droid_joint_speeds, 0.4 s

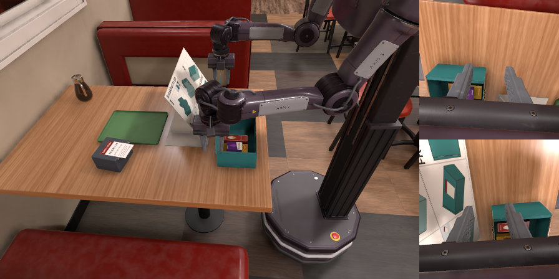R joints 14 -5 11 81 -59 -98 -36, 496 -193 206, -1 0 -100, -100 7 1, 44. L joints 18 -1 9 75 -51 -95 -52, 526 219 206, 0 1 -100, 100 -7 0, 44. Torso joints 944. Base. Camera 490 834 835, 5 -72 -69, -100 -3 -4

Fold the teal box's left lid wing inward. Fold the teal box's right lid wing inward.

[0.01, 0.01, -0.01, -0.02, 0.01, 0.01, 0.00, 0.60, 0.01, 0.01, -0.01, -0.02, 0.01, 0.01, 0.00, 0.60, 0.000, 0.000, 0.000, 0.000]
